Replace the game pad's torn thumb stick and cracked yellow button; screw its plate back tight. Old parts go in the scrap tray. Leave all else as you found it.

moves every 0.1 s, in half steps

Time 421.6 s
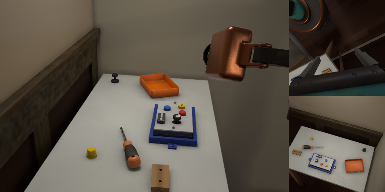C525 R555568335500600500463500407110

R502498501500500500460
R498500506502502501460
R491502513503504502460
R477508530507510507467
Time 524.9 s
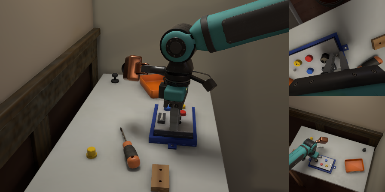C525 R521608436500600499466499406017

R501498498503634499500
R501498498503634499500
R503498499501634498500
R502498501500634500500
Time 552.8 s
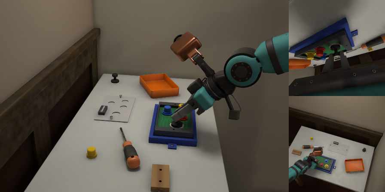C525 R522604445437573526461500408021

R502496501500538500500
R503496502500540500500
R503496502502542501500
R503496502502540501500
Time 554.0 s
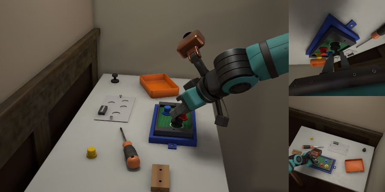C525 R522601446452573549429500430021

R494452556
R490464590500498500500
R486480611
R484496624502496501500
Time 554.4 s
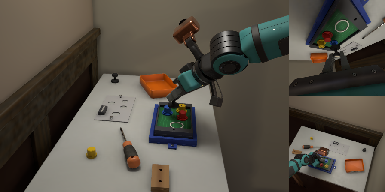C525 R520596462451573548430500429021

R482500627
R482500627502496501500
R483500629
R483500629
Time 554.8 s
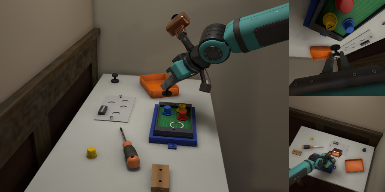C525 R517597485450573547431500427021

R484500627502498501500
R483500626502496501500
R483502626
R482500627
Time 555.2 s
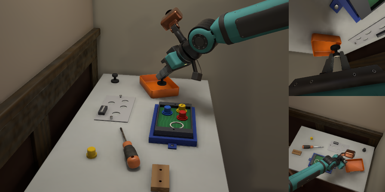C525 R513598507449573546433500426021

R483500626502498501500
R486500618502496501500
R487504605
R491506578
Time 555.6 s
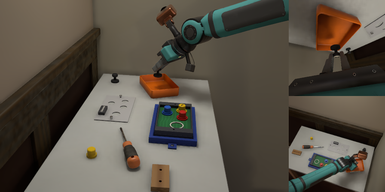C525 R510598528448573545434499425021

R494508549
R497504522
hold
hold
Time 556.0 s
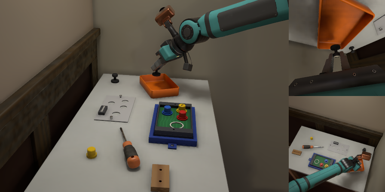C525 R510600533448573545434500425021

hold
R502510497
R501524496
R499544497
R499552497
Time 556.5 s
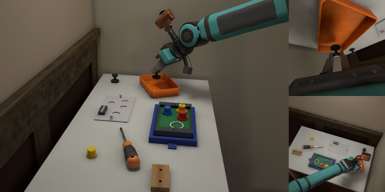C525 R509604533448572545434500425021

R501546498
R501532498
R501514498
R501502498501498498514
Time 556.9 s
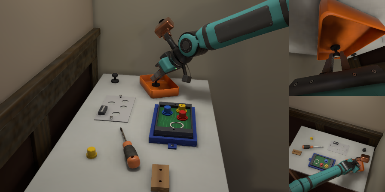C525 R509611533448573545434500425021

hold
hold
hold
hold
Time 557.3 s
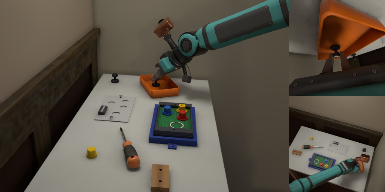C525 R509611533448573545435500424027

R501498498
hold
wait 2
R501484498
R498470499
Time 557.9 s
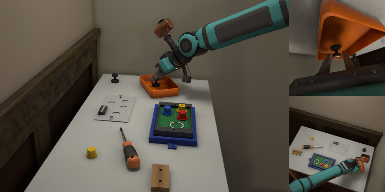C525 R509611533448573545435500424035

R484446502
R463436504501498503500
R430448511502496504500
R402474513504496505500
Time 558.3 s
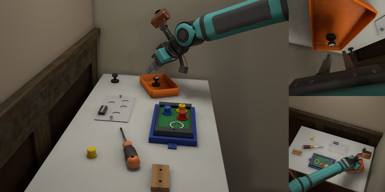C525 R504601534447572545435500424035

R382498517504494505500
R377510518504494505500
R384514518504494505500
R395514516504496505500
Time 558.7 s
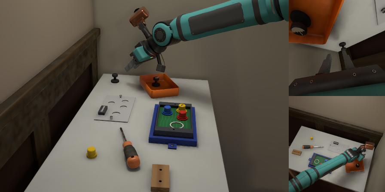C525 R483603537444570544438500422035

R424514512504496505500
R451512505
R477506502
hold
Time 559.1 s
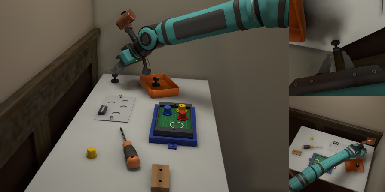C525 R472605539442568544439500421035

hold
hold
R500502500
R495510504
R490520508
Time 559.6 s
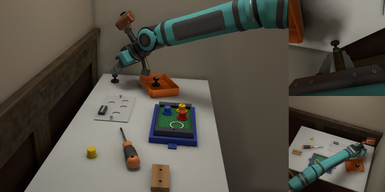C525 R471606539442568544439500421035

R486526510
R488522507
R492518504
hold
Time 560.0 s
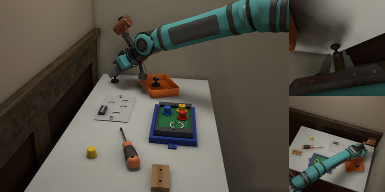C525 R469611541442568544439500421035

hold
hold
R502496497502500501465
hold
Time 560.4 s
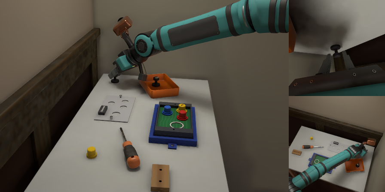C525 R469612541442568545439500421033

hold
hold
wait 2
R503484495
R507472486
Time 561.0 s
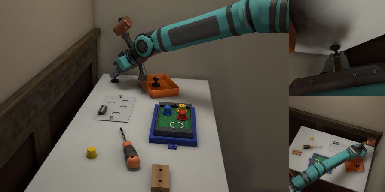C525 R469611541442568545439500421021

R522460460500496500500
R538458429500494500500
R553464403500492500500
R562468387500492500500
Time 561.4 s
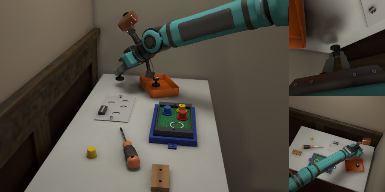C525 R476604529440567543442500419021

R565478382498490499500
R566478381498490499500
R568478382498490499500
R566478381498490499500
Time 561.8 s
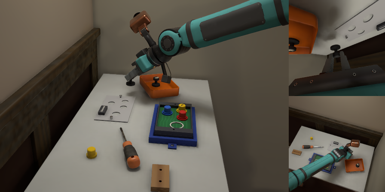C525 R487601508438568539447500415021

R566478381500490500500
R566478381500490500500
R566478381500490500500
R566478381498490499500
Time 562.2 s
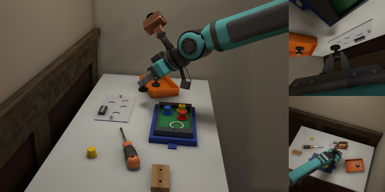C525 R499598487435567536452500412021

R566478381498490499500
R566478381498490499500
R566478381498490499500
R566480381498490499500
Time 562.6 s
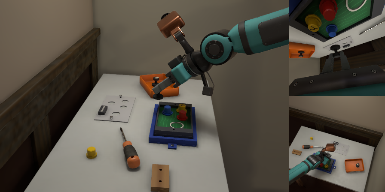C525 R511594467434568532457500410021

R565486382498490499500
R562496390500490500500
R552522409500492500500
R536546435500494500500
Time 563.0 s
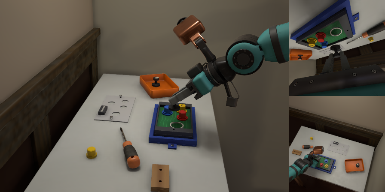C525 R521595448432567529462500408021

R520558463498496499500
R508548484
R503528495
hold
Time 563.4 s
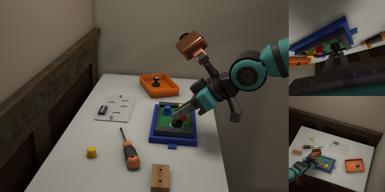C525 R522603445432568527463500407021

hold
hold
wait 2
R502502501
R502506501
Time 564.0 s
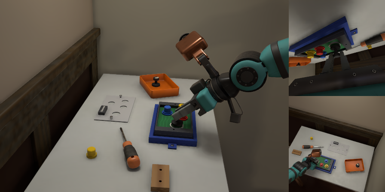C525 R522603445432568527463500407021

R502510501500492500500
R503510499500484500500
R503508499500476500500
R504508498500472500500
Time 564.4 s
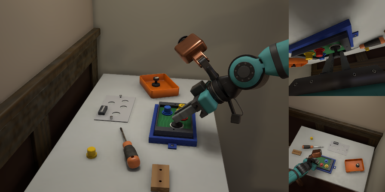C525 R522605445429568520472500404021

R503506499501470498500
R501508498501466498500
R501508498501466498500
R503510499500474500500
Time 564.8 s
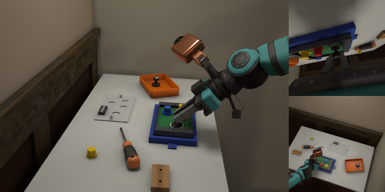C525 R522605445427568506491500400021

R503510499500488500500
R502512501501510498500
R503514502501526496500
R503514502499534497500
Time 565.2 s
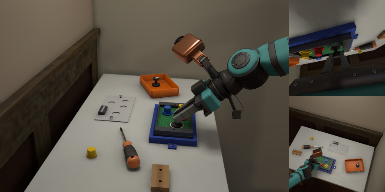C525 R522605445427568511485500401021

R504516501499534497500
R503516499498530499500
R503516499498528499500
R503516499498524499500
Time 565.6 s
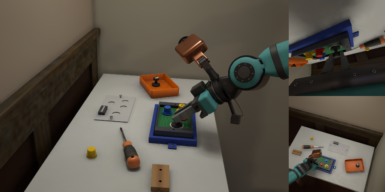C525 R522605445430567524468500405021

hold
hold
hold
hold
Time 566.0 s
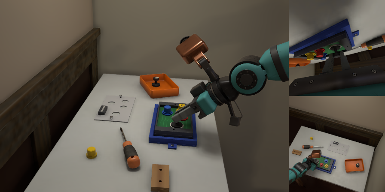C525 R522605445431567527464500407021

R503510499
R503504499499502497500
hold
R503502499498502499514
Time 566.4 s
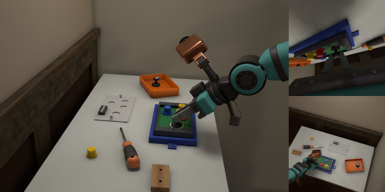C525 R522605445431567527464500407021

hold
hold
hold
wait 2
R501486498
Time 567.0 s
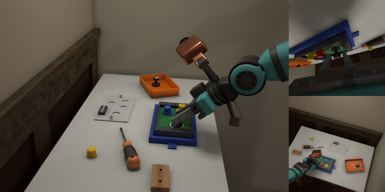C525 R522606445432568527463500407035

R503472499
R504448505500502500500
R509436516499504497500
R521450548498510496500
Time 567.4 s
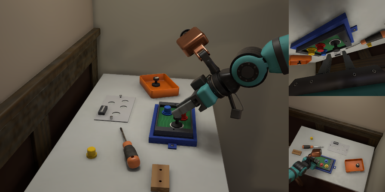C525 R523599446432568527462500407035

R534484578497514493500
R539514599497518493500
R538528593497518493497
R530526571499514494500
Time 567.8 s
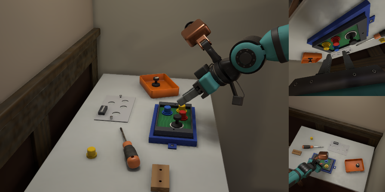C525 R528599461437571532454499411032

R520522545499510497500
R510512521
hold
R503500502
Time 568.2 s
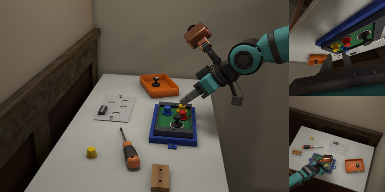C525 R531602467440572534450499413032

hold
hold
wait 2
R497502501
R493508503
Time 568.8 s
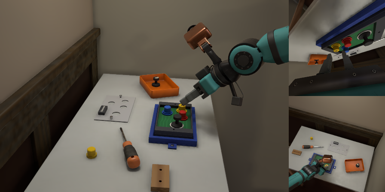C525 R531602467440572534450500413032

R488518507
R484522509
R488520507
R492514504
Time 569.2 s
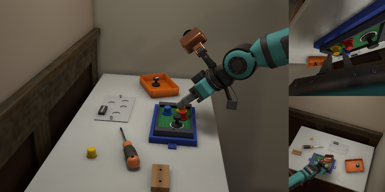C525 R528606469440572534450500413032

R500508500
hold
hold
hold
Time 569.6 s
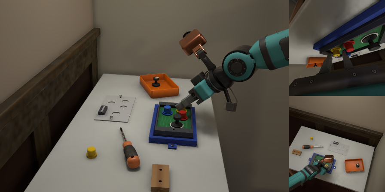C525 R528607469440572534450500413032

R500498500500500500468
hold
hold
hold
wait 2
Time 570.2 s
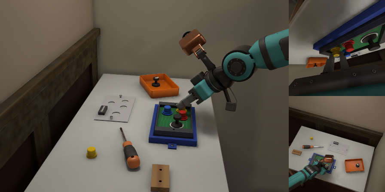C525 R528607469440572534450500413018

R503494499
R503492499
R503488499
R501490498
